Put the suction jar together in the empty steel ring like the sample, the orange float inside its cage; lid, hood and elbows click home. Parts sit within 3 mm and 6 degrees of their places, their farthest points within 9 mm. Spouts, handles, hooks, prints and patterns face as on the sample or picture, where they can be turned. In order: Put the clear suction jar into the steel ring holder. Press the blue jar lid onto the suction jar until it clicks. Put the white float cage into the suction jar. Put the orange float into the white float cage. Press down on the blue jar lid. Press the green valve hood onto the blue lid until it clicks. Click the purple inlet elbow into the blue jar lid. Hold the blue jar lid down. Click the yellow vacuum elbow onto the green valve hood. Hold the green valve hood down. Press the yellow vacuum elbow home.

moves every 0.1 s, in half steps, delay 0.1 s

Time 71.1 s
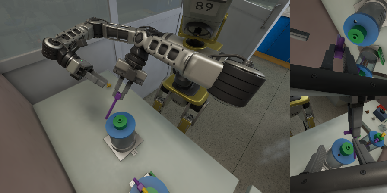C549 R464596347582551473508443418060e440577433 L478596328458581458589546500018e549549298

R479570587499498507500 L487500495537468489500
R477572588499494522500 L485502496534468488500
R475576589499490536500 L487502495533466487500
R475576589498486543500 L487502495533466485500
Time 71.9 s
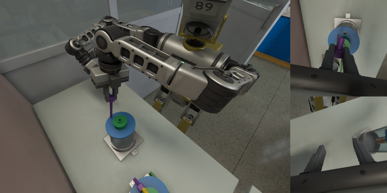C549 R454628385556581482543453423060e454582463 L472597326493599492580511559018e541557302

R471572589503480545500e552512560 L500510500514480487500e492510511
R469572590506480546500 Le494506505
R468572588508480545500
R470576587509480542500 L500500500500500500500
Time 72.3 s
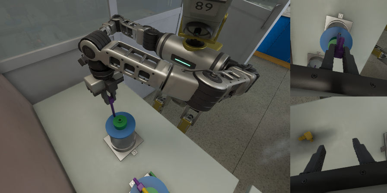C549 R447644405528595491566474429060e466584475 L472599326501600500573500569018e539559304

R473574574510480540500
R479568554509482533500e532498521
R488550530507488523500e518500509
R494522511e505502502
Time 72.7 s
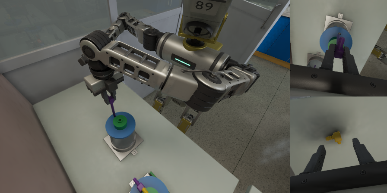C549 R442659419503600499579497439060e473583480 L472599326501600500573500569018e539559304

R499504503
L500502500
R500500500
L500508500
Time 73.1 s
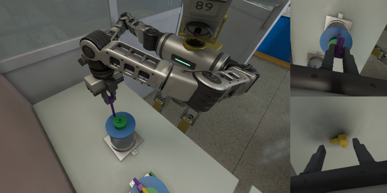C549 R442661419500600500580500440060e474583481 L472599326501600500573500569018e539559304

L500520500501500502500
L499524498503500501500
L501520497
L500512500
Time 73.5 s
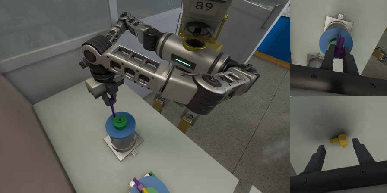C549 R442661419501600500580499439060e474583480 L472603326500600501573499569018e539561302

L501508502
hold
hold
L500500500
